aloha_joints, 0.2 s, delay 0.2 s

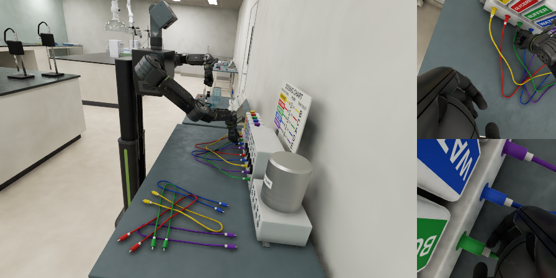R joints 51 -1 -74 54 37 -63 163, 582 81 37, 40 65 -64, -1 -70 -72, 12, tips 15 22 91, 14 57 91, 6 37 60, -8 34 56, -18 32 49. L joints 111 97 -105 130 -57 74 -89, 331 241 366, -27 -91 -32, -43 -18 88, 10, tips 15 -23 91, 14 -56 92, 5 -36 62, -9 -34 55, -18 -33 50. Torso joints 872. Base. Camera 414 -1264 628, -2 91 -41, 99 6 9
[1.940, 1.694, -1.826, 2.261, -0.998, 1.286, -1.561, 0.13, 0.015, -0.023, 0.091, 0.014, -0.056, 0.092, 0.005, -0.036, 0.062, -0.009, -0.034, 0.055, -0.018, -0.033, 0.050, 0.883, -0.018, -1.290, 0.936, 0.638, -1.100, 2.851, 0.15, 0.015, 0.022, 0.091, 0.014, 0.057, 0.091, 0.006, 0.037, 0.060, -0.008, 0.034, 0.056, -0.018, 0.032, 0.049, 0.872, 0.000, 0.000, 0.000]

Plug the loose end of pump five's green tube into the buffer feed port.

[1.940, 1.693, -1.826, 2.261, -0.998, 1.287, -1.561, 0.13, 0.015, -0.023, 0.090, 0.014, -0.056, 0.092, 0.005, -0.036, 0.062, -0.009, -0.034, 0.055, -0.017, -0.033, 0.049, 0.876, 0.003, -1.294, 0.992, 0.627, -1.124, 2.876, 0.14, 0.014, 0.023, 0.090, 0.014, 0.056, 0.091, 0.006, 0.036, 0.062, -0.008, 0.034, 0.058, -0.017, 0.032, 0.049, 0.872, 0.000, 0.000, 0.000]
